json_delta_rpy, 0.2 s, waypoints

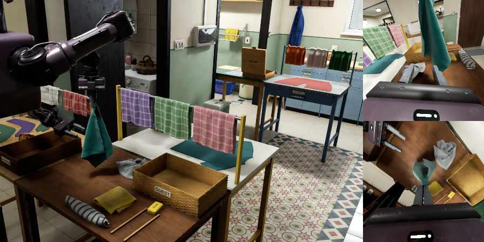R 412 -34 394, 0 0 -100, 75 -67 0, 2. L 441 135 201, 22 -96 -16, -94 -16 -29, 48. Base. Camera -465 -1200 839, 75 57 -34, 61 -79 3

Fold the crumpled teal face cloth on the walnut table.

{"right": {"position": {"x": -0.9, "y": -11.8, "z": 3.6}, "rotation": {"roll": -0.1, "pitch": 0.0, "yaw": -11.3}, "grip": 0.00}, "left": {"position": {"x": 9.7, "y": -19.8, "z": 6.2}, "rotation": {"roll": -0.4, "pitch": -6.5, "yaw": 3.5}, "grip": 0.46}, "base": {"forward": -0.1, "left": 0.1, "turn_left": 0.0}}
